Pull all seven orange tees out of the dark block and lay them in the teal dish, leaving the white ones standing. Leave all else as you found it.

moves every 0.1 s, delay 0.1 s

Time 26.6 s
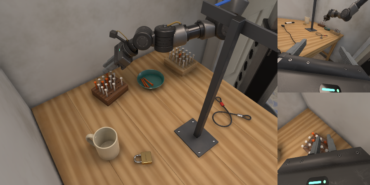C548 R459643412424565495494500600022e576604428 L676639340405507532531496595110e766578356

hold
hold
hold
R500506500
R500512500
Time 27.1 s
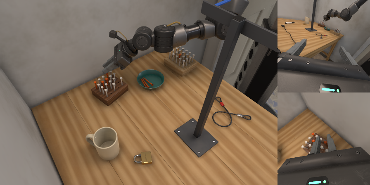C548 R459644411424565496495500600022e576603428 L676639340405507532531496595110e766578356

R500514500
R500512500
R500508501
R500505501
hold
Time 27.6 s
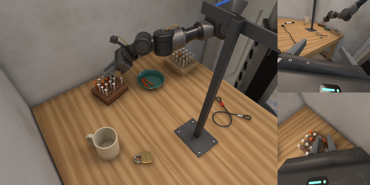C548 R459649412424565496495500600022e576603429 L676639340405507532531496595110e766578356

hold
hold
R501500500500500500478
hold
hold
R500500500
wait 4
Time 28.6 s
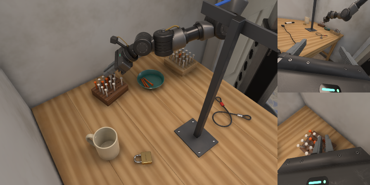C548 R459650412424565496495500600010e576603429 L676639340405507532531496595110e766578356

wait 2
R500496500
R500489500
R500477500
R500465500
R500458500
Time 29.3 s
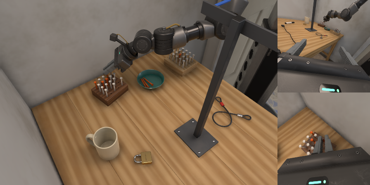C548 R459644412424565496495500600009e576604428 L676639340405507532531496595110e766578356

R500461500
R500472500
R499486500
hold
hold
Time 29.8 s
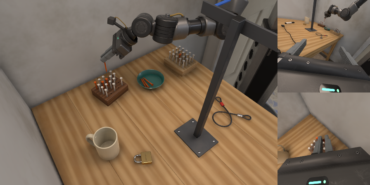C548 R459630411424565496495500600009e575603428 L676639340405507532531496595110e766578356

hold
R511500500506494502500
R523501500512488503500
R537502500518482505500e530519528
R545502500522479506500e534520535
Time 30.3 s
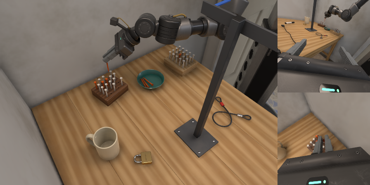C548 R465630411423563495484489598009e582607434 L676639340405507532531496595110e766578356

R552507500525478506500e536519540
R556511499527478505500 L500500500
R557517499527478504500
R555523499527479503500
R550531500528479502500
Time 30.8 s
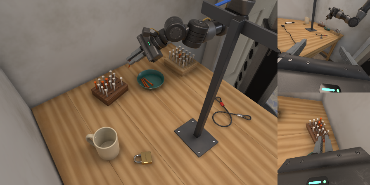C548 R489634410421560492456452575009e596614450 L676639340405507532531496595110e766578356

R545537500528480502500
R534542500528480501500
R525544499529480499500
R514537500529480498500
R507530500527481497500
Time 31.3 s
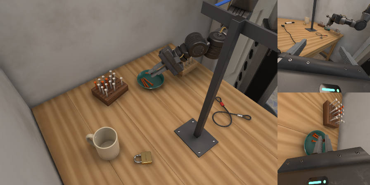C548 R509652409423563495438426524009e605615461 L676639340405507532531496595110e766578356

R503521500522484497500
R501513500514489497513
R501506500507494498500
hold
hold
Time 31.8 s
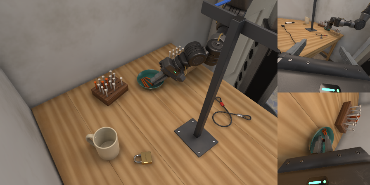C548 R511662409427568498433428484019e600614463 L676639340405507532531496595110e766578356

hold
hold
R499493500494505501500
R497485499486510502500
R490476498479515503500
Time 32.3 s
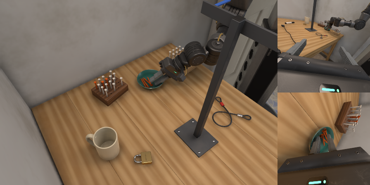C548 R511661409426567498433426490022e601615463 L676639340405507532531496595110e766578356

R481471497474519503500
R471471496472520502500
R463474494471520501500
R457479493472520500500
R455484493472520499500
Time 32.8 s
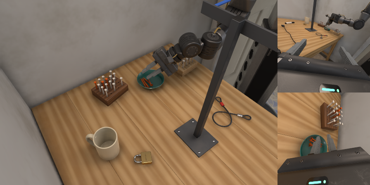C548 R500648408422562493441430540022e600615457 L676639340405507532531496595110e766578356

R453488494472521498500
R453491494473521497500
R453494494474521496500
R454498494474521495500
R458500495474522495500
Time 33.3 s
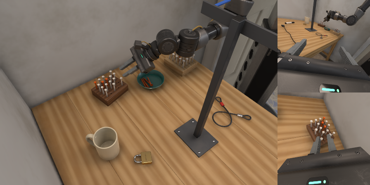C548 R476643405421561493463462585022e589611441 L676639340405507532531496595110e766578356

R465501495475522495500
R475501497481518495500
R482501498487512496500
R492501499494506498500
R497500500
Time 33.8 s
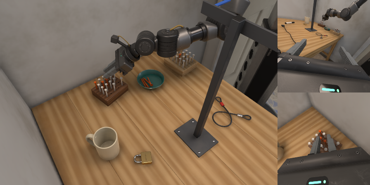C548 R460644404424564495493500600022e575602425 L676639340405507532531496595110e766578356

R500500501500501500500
hold
hold
R500506500
R500512500
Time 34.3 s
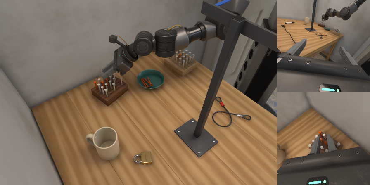C548 R459644404424564496495500600022e575602425 L676639340405507532531496595110e766578356

R500514500
R501512500
R501508500
R501505500
hold
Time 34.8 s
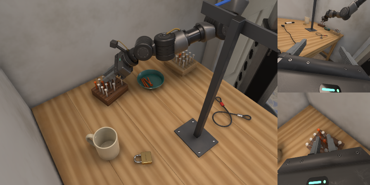C548 R460649404424564496495500600022e575602425 L676639340405507532531496595110e766578356

hold
hold
R500500500500500500478
hold
hold
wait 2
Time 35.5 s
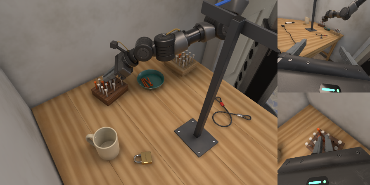C548 R460650404424564496495500600010e575602425 L676639340405507532531496595110e766578356

hold
R500496500
R500489500
R500477500e503499495
R500465501
R500459501
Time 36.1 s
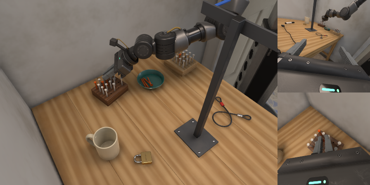C548 R459645404424564496495500600009e575602425 L676639340405507532531496595110e766578356

R500460500
R500471500
R499486500
R499497500
hold
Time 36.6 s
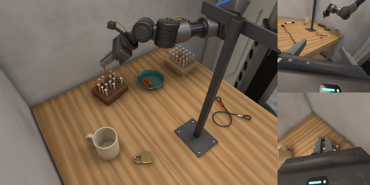C548 R460630404424564496495500600009e575601423 L676639340405507532531496595110e766578356

hold
R511500501505494502500
R522501503512488503500
R535502505519483505500
R544503506523479506500
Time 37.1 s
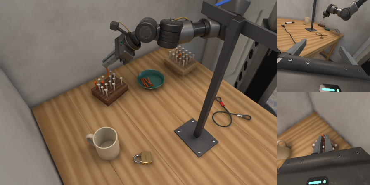C548 R463630404423563495487492599009e578604427 L676639340405507532531496595110e766578356

R552508507525478506500
R555512507526478505500
R555517507527479504500
R553522507528479503500
R549531507528479502500
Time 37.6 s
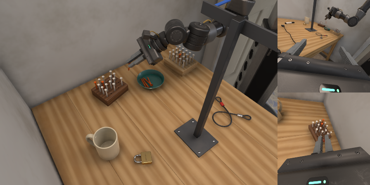C548 R488634406420560492456452576009e595613448 L676639340405507532532496595110e766578356

R543537507528480501500e523504527
R533542505528480500500
R524543503529480499500
R513538501529480498500
R507530501527481497500
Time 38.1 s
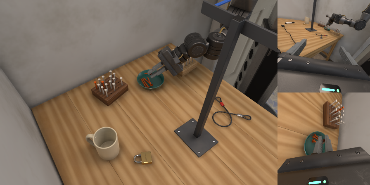C548 R508652408423563495438426525009e604615460 L676639340405507532531496595110e766578356

R503520501522484497500
R502513501514489497513
R501506500507494499500
hold
hold
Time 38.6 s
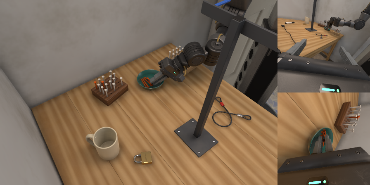C548 R510662409427568498433427485018e599614463 L676639340405507532531496595110e766578356

hold
hold
R498493500494505501500
R496485499486510502500
R489475497478515502500
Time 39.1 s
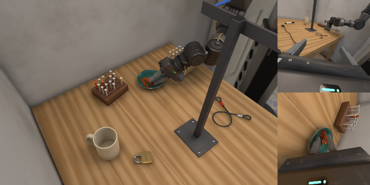C548 R510660409426567498433426491022e599614462 L676639340405507532531496595110e766578356

R480470496474518502500
R468469494472520502500
R460475492472520501500
R454480490472520500500
R452484490472521499500
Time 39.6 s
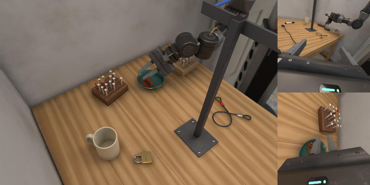C548 R496647406422562493442432545022e599615456 L676639340405507532531496595110e766578356

R452488491472521498500
R451492491472521498500
R451495491473521497500
R452497490474521496500
R456499491474522495500
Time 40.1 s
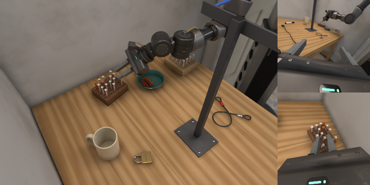C548 R471643402420560493466466588022e586610438 L676639340405507532531496595110e766578356

R463501493475522494500
R474502495481518495500
R482501497487512496500
R492501499494506498500
hold
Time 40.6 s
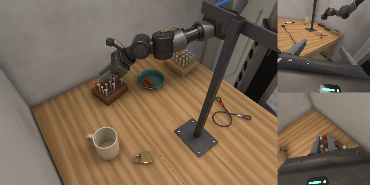C548 R456643400423564496494500600022e571599422 L676639340405507532531496595110e766578356

hold
R500500500500500500500
hold
R499503500
R500509499
R500513499
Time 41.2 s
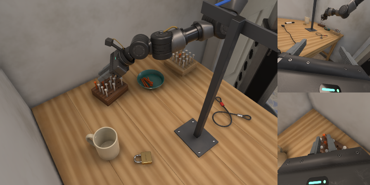C548 R456644400423564496495500600022e571599422 L676639340405507532531496595110e766578356

R500514500
R500510501
R500507501
R500503500
hold
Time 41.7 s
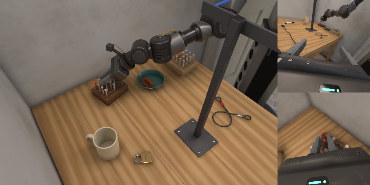C548 R456650400423564496495500600022e570598423 L676639340405507532531496595110e766578356

hold
R500500500500500500478
hold
hold
hold
R500496500
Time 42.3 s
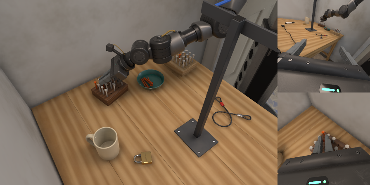C548 R456650399423564496495500600009e570598422 L676639340405507532531496595110e766578356

R500489500
R501477500
R501464501
R500459500
R500461500e500497494
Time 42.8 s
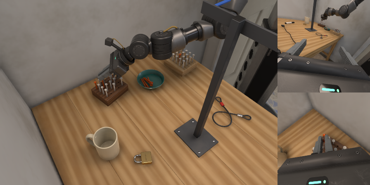C548 R456641400423564496495500600009e571599422 L676639340405507532531496595110e766578356

R500472500500500500500e499497494
R500486500
hold
hold
hold
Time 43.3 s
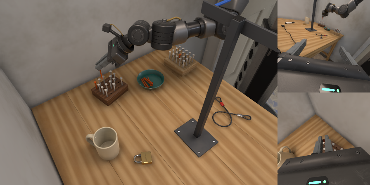C548 R456630400423564496495500600009e571598420 L676639340405507532531496595110e766578356

hold
R509500502505495501500
R520500504511490503500
R532501507516485504500
R540502508519482505500
R546504510522480505500
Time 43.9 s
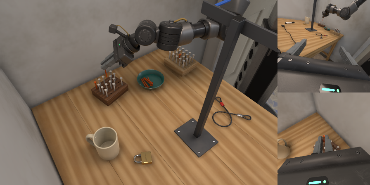C548 R463630401422562495483487598009e577603426 L676639340405507532531496595110e766578356

R549507511523480505500
R551511511523481504500
R551515511524482503500
R549519511524482503500
R547523511524482502500
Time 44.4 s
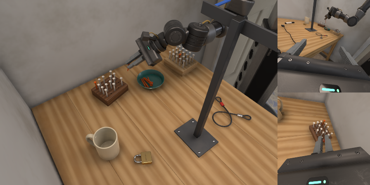C548 R487634405420560492455450574009e594613447 L676639340405507532532496595110e766578356

R544529510525482501500
R539535508525483500500
R529539507525483500500
R520539505525483499500
R512535503525483498500
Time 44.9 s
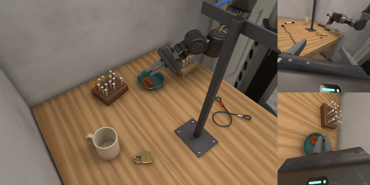C548 R508649409422563494439427531009e604615461 L676639340405507532531496595110e766578356

R507528501523483497500
R503519501519486497500e491499501
R502511501513491497513
R501505500506496499500
hold
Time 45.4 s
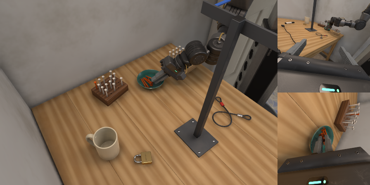C548 R512661410426568498433427487009e601615463 L676639340405507532531496595110e766578356

R500500500500500500500
hold
hold
hold
hold
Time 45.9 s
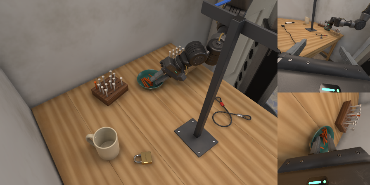C548 R512662410427568499433427485022e600615463 L676639340405507532531496595110e766578356

hold
hold
R499492499493504501500
R496483499486510502500
R487472498479515503500
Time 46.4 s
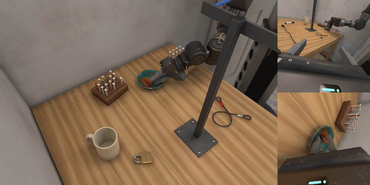C548 R511660410426567497433426492022e602615463 L676639340405507532531496595110e766578356

R477465495474518503500
R463465492472519502500
R453469490471520501500
R446477489472520500500
R443483488472520499500
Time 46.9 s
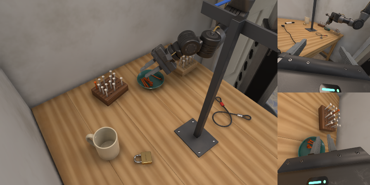C548 R498646407422562493441430540022e598615457 L676639340405507532531496595110e766578356

R442489488473520498500
R442493488472520498500
R443499488473520497500
R444502489474521496500
R449504491474522495500
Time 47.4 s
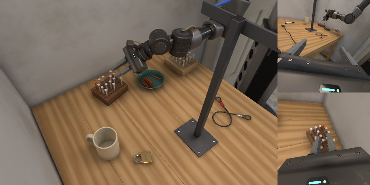C548 R469641402420559492463462585022e582608437 L676639340405507532531496595110e766578356

R457505492475522494500
R469506494481517495500
R479504496487512497500
R490503499494506498500
hold
